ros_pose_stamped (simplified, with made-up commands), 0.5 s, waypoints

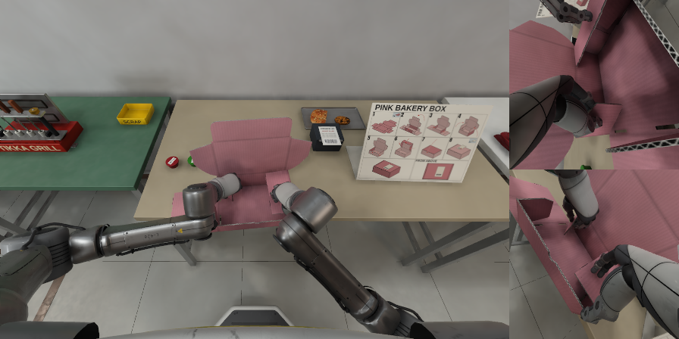R 458 -97 104, 9 -17 -98, 89 46 0, 70, tips 12 8 134, 25 94 136, 6 94 135, -11 43 72. L 565 105 57, 50 28 -82, -52 86 -2, 0, tips 17 -44 133, 26 -58 135, 9 -55 134, -11 -47 60. Base. Head 0 52. Camera 128 2 730, 62 0 -79, 0 -100 0
right_pose: {position: {x: 0.4578, y: -0.0972, z: 0.1043}, orientation: {x: 0.516, y: 0.851, z: -0.049, w: 0.082}}
right_gripper: {position: 0.0701}
right_thumb: {thumb_x: 0.0116, thumb_y: 0.0078, thumb_z: 0.1339}
right_index: {index_x: 0.0254, index_y: 0.0944, index_z: 0.1355}
right_middle: {middle_x: 0.0062, middle_y: 0.0939, middle_z: 0.1352}
right_ring: {ring_x: -0.0107, ring_y: 0.0433, ring_z: 0.0716}
left_pose: {position: {x: 0.5653, y: 0.1049, z: 0.0572}, orientation: {x: -0.258, y: 0.918, z: 0.072, w: 0.294}}
left_gripper: {position: 0.0000}
left_thumb: {thumb_x: 0.0175, thumb_y: -0.0436, thumb_z: 0.1333}
left_index: {index_x: 0.0257, index_y: -0.0577, index_z: 0.1352}
left_middle: {middle_x: 0.0093, middle_y: -0.0554, middle_z: 0.1339}
left_ring: {ring_x: -0.0107, ring_y: -0.0469, ring_z: 0.0603}
base: {forward: 0.0000, left: 0.0000, turn_left: 0.000}
head: {pan: 0.000, tilt: 0.906}

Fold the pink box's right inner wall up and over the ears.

right_pose: {position: {x: 0.4747, y: -0.1093, z: 0.1026}, orientation: {x: 0.349, y: 0.933, z: -0.032, w: 0.079}}
right_gripper: {position: 0.0678}
right_thumb: {thumb_x: 0.0116, thumb_y: 0.0102, thumb_z: 0.1339}
right_index: {index_x: 0.0264, index_y: 0.0941, index_z: 0.1355}
right_middle: {middle_x: 0.0072, middle_y: 0.0939, middle_z: 0.1352}
right_ring: {ring_x: -0.0107, ring_y: 0.0430, ring_z: 0.0718}
left_pose: {position: {x: 0.5644, y: 0.1045, z: 0.0518}, orientation: {x: -0.258, y: 0.918, z: 0.072, w: 0.292}}
left_gripper: {position: 0.0003}
left_thumb: {thumb_x: 0.0155, thumb_y: -0.0750, thumb_z: 0.1173}
left_index: {index_x: 0.0224, index_y: -0.0448, index_z: 0.1290}
left_middle: {middle_x: 0.0051, middle_y: -0.0422, middle_z: 0.1260}
base: {forward: 0.0006, left: -0.0001, turn_left: 0.000}
